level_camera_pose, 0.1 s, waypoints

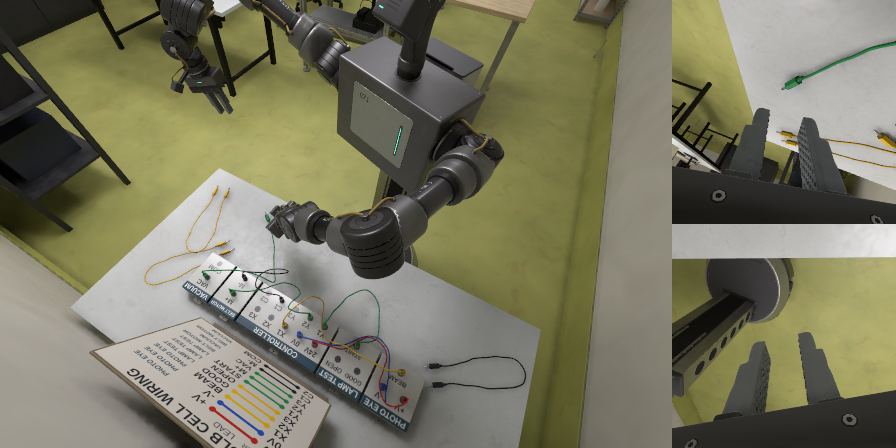R -331 610 805, 28 96 -3, -91 28 32, 26. L -163 821 540, -33 76 55, -64 25 -73, 26. Base. Camera 946, 2 84 53, 100 -3 0
R417652451528596497409528532026 L459705385467576555436525427026 B500500500

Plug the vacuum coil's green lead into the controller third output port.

R417652451527596496409527532026 L450716390473571564410504457026
